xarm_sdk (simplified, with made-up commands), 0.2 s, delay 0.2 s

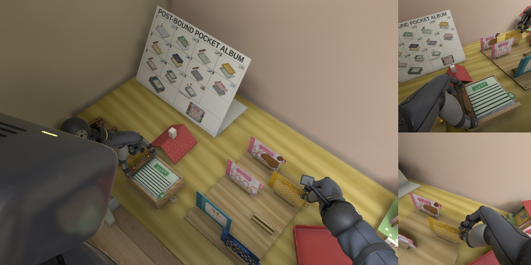R 551 -271 88, 11 41 -91, 96 -26 0, 0, tips 15 42 124, 23 53 125, 6 54 125, -10 40 60, -21 39 54. L 438 189 69, -10 -39 -92, -97 26 0, 56, tips 15 1 124, 15 -96 126, 7 -45 62, -10 -43 56, -22 -42 51. Base. Camera 61 -177 896, 54 26 -80, 45 -89 2
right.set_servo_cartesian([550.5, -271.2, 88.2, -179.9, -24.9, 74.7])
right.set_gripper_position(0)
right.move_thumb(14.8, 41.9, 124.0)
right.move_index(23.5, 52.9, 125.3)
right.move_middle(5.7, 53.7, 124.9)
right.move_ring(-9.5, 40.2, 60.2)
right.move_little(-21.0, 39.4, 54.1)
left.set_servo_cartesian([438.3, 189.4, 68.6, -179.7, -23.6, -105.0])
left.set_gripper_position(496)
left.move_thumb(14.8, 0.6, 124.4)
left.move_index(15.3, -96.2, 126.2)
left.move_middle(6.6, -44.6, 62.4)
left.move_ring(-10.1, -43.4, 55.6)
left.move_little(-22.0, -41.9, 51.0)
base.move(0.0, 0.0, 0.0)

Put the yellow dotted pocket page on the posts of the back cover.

right.set_servo_cartesian([550.5, -271.1, 97.8, -179.6, -24.8, 74.4])
right.move_thumb(16.1, 54.7, 119.3)
right.move_index(22.0, 46.7, 123.1)
right.move_middle(5.4, 47.9, 122.1)
right.move_ring(-10.4, 41.2, 56.4)
right.move_little(-20.9, 40.3, 52.5)
left.set_servo_cartesian([438.1, 189.8, 68.8, -179.7, -23.6, -105.0])
left.set_gripper_position(375)
left.move_thumb(14.8, -0.9, 124.9)
left.move_index(15.3, -94.8, 126.7)
left.move_middle(6.6, -44.7, 62.4)
left.move_ring(-10.4, -42.8, 55.5)
left.move_little(-21.6, -41.9, 51.2)
base.move(0.1, 0.0, 0.0)
